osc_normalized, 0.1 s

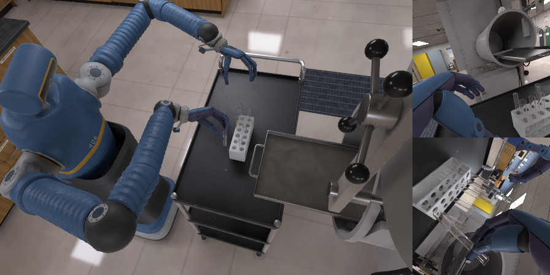R 655 131 178, 84 -45 -29, 47 88 0, 14, tips 15 24 144, 23 54 143, 6 53 141, -11 50 137. L 646 414 168, 32 -54 -78, -94 -5 -35, 98, tips 15 15 141, 23 -98 142, 6 -98 142, -10 -98 137. Camera 839 -356 1033, -24 46 -85, 95 29 -12

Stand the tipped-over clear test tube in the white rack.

[0.024, 0.037, 0.000, -0.061, -0.046, 0.043, 1.00, 0.000, 0.000, 0.000, 0.000, 0.000, 0.000, 0.000, 0.000, 0.000, 0.000, 0.000, 0.000, 0.000, 0.000, 0.000, 0.000, 0.000, 0.000, -0.69, 0.000, 0.000, 0.000, 0.000, 0.000, 0.000, 0.000, 0.000, 0.000, 0.000, 0.000, 0.000]
